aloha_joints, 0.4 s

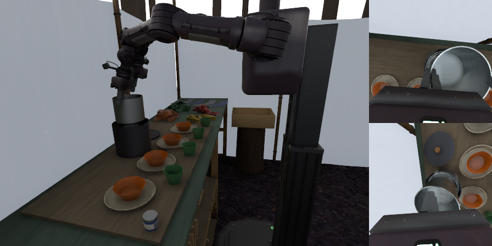R joints 115 1 -125 55 -64 25 57, 686 -53 1132, 31 0 -95, -95 -1 -31, 0. L joints 103 8 -106 53 -73 6 137, 687 72 1092, 31 -1 -95, 0 -100 1, 3. Torso joints 811. Base. Camera 151 871 1266, 26 -92 -30, -96 -26 -4
[1.798, 0.140, -1.855, 0.926, -1.270, 0.106, 2.393, 0.03, 2.007, 0.020, -2.182, 0.960, -1.114, 0.435, 1.000, 0.00, 0.811, 0.000, 0.000, 0.000]

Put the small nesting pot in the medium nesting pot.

[1.789, 0.136, -1.860, 0.915, -1.265, 0.104, 2.386, 0.00, 1.957, 0.034, -2.179, 0.981, -1.081, 0.380, 1.018, 0.00, 0.811, 0.000, 0.000, 0.000]
